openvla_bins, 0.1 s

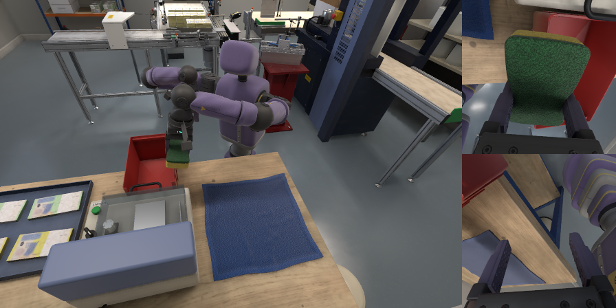R -147 -122 861, 0 85 53, 21 -52 83, 68. L -164 -13 680, -24 75 62, -95 -5 -30, 50. Camera 661, 5 -71 -70

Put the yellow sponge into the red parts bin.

128 128 128 128 128 128 255 111 123 134 128 126 131 183
